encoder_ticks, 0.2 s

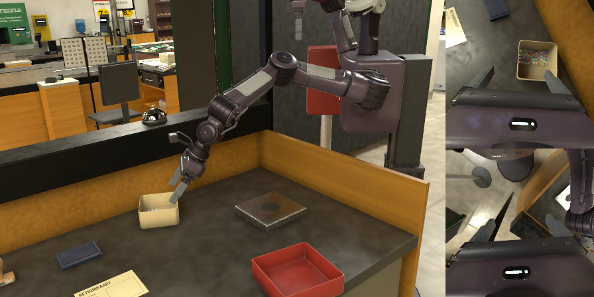R joints 165 8 -122 78 59 110 -66, 306 37 515, 0 0 -100, 0 100 0, 110. L joints 109 0 118 69 49 -3 34, 671 526 121, 56 18 -81, 30 -95 0, 110. Torso joints 744. Camera 315 1538 632, 18 -92 -34, -98 -17 -5
3925,2135,656,2931,2717,3296,1292,110,3283,2051,3390,2831,2603,2019,2430,110,744

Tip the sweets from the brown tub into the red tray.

3924,2134,656,2930,2716,3297,1291,110,3246,2082,3406,2768,2582,2024,2451,70,744
